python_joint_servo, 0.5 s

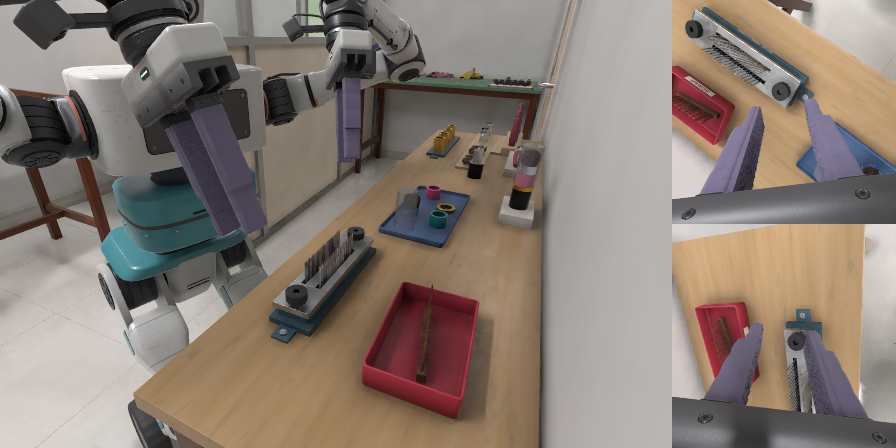R joints 131 39 -102 101 -73 80 145, 503 -140 156, 38 13 -92, -92 -6 -39, 42. L joints 115 46 -75 116 -73 91 -48, 410 117 156, 32 -25 -91, -77 49 -40, 42. Torso joints 205. Base. Camera 813 -307 326, -63 63 -45, 70 72 2
right.servo_j([2.279, 0.685, -1.788, 1.758, -1.267, 1.402, 2.539])
right.gripper.move(0.042)
left.servo_j([2.008, 0.805, -1.314, 2.031, -1.275, 1.590, -0.831])
left.gripper.move(0.042)
torso.move(0.205)
base.move(0.000, 0.000, 0.000)

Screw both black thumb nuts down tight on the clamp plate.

right.servo_j([2.299, 0.919, -1.742, 1.926, -1.323, 1.343, 2.324])
left.servo_j([2.061, 0.976, -1.238, 2.242, -1.264, 1.545, -0.577])
